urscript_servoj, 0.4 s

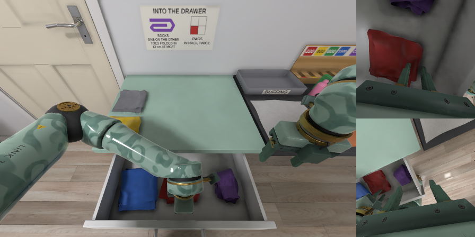R joints 143 67 -123 141 -110 96 -129, 380 -264 858, 0 0 -100, -18 -98 0, 69. L joints 93 6 -109 118 -141 94 -2, 328 -16 678, 0 -1 -100, -100 0 0, 27. Torso joints 165. Base. Head 0 49. Camera 228 0 1193, 66 0 -75, 0 -100 0
servoj([2.5016, 1.1697, -2.1497, 2.4652, -1.9255, 1.6789, -2.2601]) # right
rq_move(95) # right
servoj([1.6165, 0.1121, -1.9059, 2.0549, -2.4695, 1.6462, -0.0409]) # left
rq_move(193) # left
set_torso([0.165])
set_base([0.000, 0.000, 0.0000])
set_head([-0.0013, 0.8503])

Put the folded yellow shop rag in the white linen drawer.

servoj([2.5033, 1.1703, -2.1490, 2.4655, -1.9247, 1.6803, -2.2609]) # right
servoj([1.6799, 0.1209, -1.8282, 2.1271, -2.4138, 1.7229, -0.0471]) # left
set_base([0.000, 0.000, 0.0001])
